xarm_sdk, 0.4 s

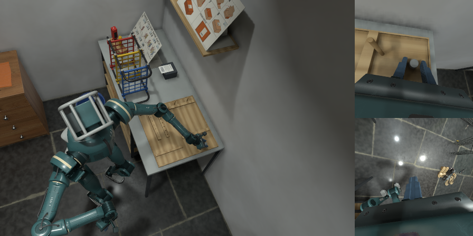R 380 -330 241, 7 -33 -94, -16 -93 32, 0. L 584 562 26, 48 53 -70, 74 -68 0, 35. Base. Camera 631 -406 1854, -16 48 -86, 84 53 14
right.set_servo_cartesian([380.4, -329.7, 241.1, 161.3, -6.8, -7.5])
right.set_gripper_position(0)
left.set_servo_cartesian([584.4, 562.2, 26.3, -179.9, -45.7, 47.4])
left.set_gripper_position(271)
base.move(0.0, 0.0, 0.0)

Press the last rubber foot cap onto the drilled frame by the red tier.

right.set_gripper_position(2)
left.set_servo_cartesian([584.5, 562.0, 26.2, -180.0, -45.6, 47.4])
left.set_gripper_position(99)
base.move(-0.2, 0.1, 0.0)
